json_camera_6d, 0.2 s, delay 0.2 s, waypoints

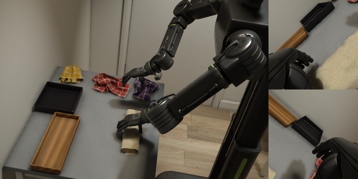R -7 -12 1566, -24 77 59, -96 -27 -4, 74, tips 13 -4 105, 18 83 106, 3 82 106, -11 83 102, -23 81 89. L -18 178 1497, -19 74 65, 97 23 2, 81, tips 13 10 103, 18 -89 104, 3 -90 105, -11 -90 103, -23 -87 86. Base. Camera 1111, 11 -77 -63
{"right": {"position": [-0.007, -0.012, 1.566], "rotation": [-0.127, 0.578, -0.806, -0.962, -0.270, -0.042], "gripper": 0.074, "thumb": [0.013, -0.004, 0.105], "index": [0.018, 0.083, 0.106], "middle": [0.003, 0.082, 0.106], "ring": [-0.011, 0.083, 0.102], "little": [-0.023, 0.081, 0.089]}, "left": {"position": [-0.018, 0.178, 1.497], "rotation": [0.141, -0.636, 0.759, 0.972, 0.235, 0.016], "gripper": 0.081, "thumb": [0.013, 0.010, 0.103], "index": [0.018, -0.089, 0.104], "middle": [0.003, -0.090, 0.105], "ring": [-0.011, -0.090, 0.103], "little": [-0.023, -0.087, 0.086]}, "base": [0.000, 0.000, 0.000]}

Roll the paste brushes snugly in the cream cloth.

{"right": {"position": [-0.001, 0.064, 1.554], "rotation": [-0.117, 0.549, -0.828, -0.970, -0.240, -0.023], "gripper": 0.081, "thumb": [0.013, -0.009, 0.104], "index": [0.018, 0.088, 0.105], "middle": [0.003, 0.088, 0.106], "ring": [-0.011, 0.089, 0.102], "little": [-0.023, 0.086, 0.087]}, "left": {"position": [-0.012, 0.192, 1.472], "rotation": [0.148, -0.679, 0.719, 0.978, 0.210, -0.004], "gripper": 0.081, "thumb": [0.013, 0.009, 0.104], "index": [0.018, -0.089, 0.105], "middle": [0.003, -0.090, 0.105], "ring": [-0.011, -0.090, 0.103], "little": [-0.023, -0.087, 0.086]}, "base": [0.000, 0.000, 0.000]}
